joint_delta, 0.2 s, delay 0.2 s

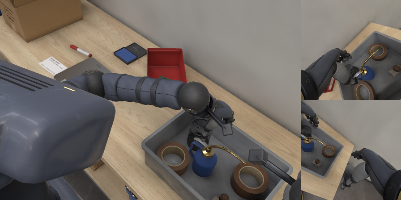R joints 106 67 -94 133 -112 79 -112, 461 -232 320, 0 0 -100, 100 0 0, 96, tips 15 -12 123, 21 106 124, 4 106 125, -13 107 122, -28 104 102. L joints 64 21 -64 104 36 -91 57, 558 19 227, 1 0 -100, -98 17 -1, 72, tips 15 -3 124, 21 -91 126, 4 -91 125, -13 -91 122, -28 -92 108. Torso joints 830. Camera 59 -197 903, 48 48 -74, 72 -69 3

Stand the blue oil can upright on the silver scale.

R499500499500499499501500 L456514466482461561508501t500501500i500500500m500500500r500499500l500501500 T501
